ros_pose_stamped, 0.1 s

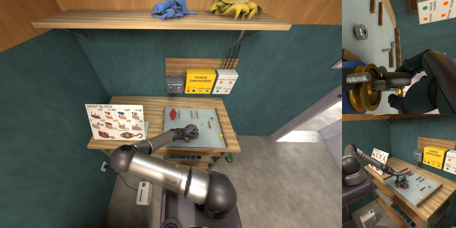R 464 -16 80, -8 -67 -74, 88 -39 26, 16, tips 15 32 124, 24 63 126, 6 62 125, -10 40 66, -21 39 60. Base. Camera 18 158 864, 63 2 -78, 3 -100 0
pose: {position: {x: 0.4644, y: -0.0161, z: 0.0800}, orientation: {x: 0.806, y: 0.469, z: -0.217, w: 0.287}}
gripper: {position: 0.0160}
thumb: {thumb_x: 0.0152, thumb_y: 0.0317, thumb_z: 0.1245}
index: {index_x: 0.0240, index_y: 0.0635, index_z: 0.1258}
middle: {middle_x: 0.0063, middle_y: 0.0618, middle_z: 0.1255}
ring: {ring_x: -0.0098, ring_y: 0.0402, ring_z: 0.0660}
little: {little_x: -0.0213, little_y: 0.0391, little_z: 0.0595}
base: {forward: 0.0000, left: 0.0000, turn_left: 0.000}

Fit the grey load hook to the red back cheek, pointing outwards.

pose: {position: {x: 0.4675, y: -0.0127, z: 0.0820}, orientation: {x: 0.798, y: 0.507, z: -0.168, w: 0.279}}
gripper: {position: 0.0242}
thumb: {thumb_x: 0.0152, thumb_y: 0.0268, thumb_z: 0.1245}
index: {index_x: 0.0239, index_y: 0.0650, index_z: 0.1248}
middle: {middle_x: 0.0063, middle_y: 0.0667, middle_z: 0.1255}
ring: {ring_x: -0.0099, ring_y: 0.0404, ring_z: 0.0656}
little: {little_x: -0.0210, little_y: 0.0391, little_z: 0.0595}
base: {forward: -0.0001, left: 0.0000, turn_left: 0.000}
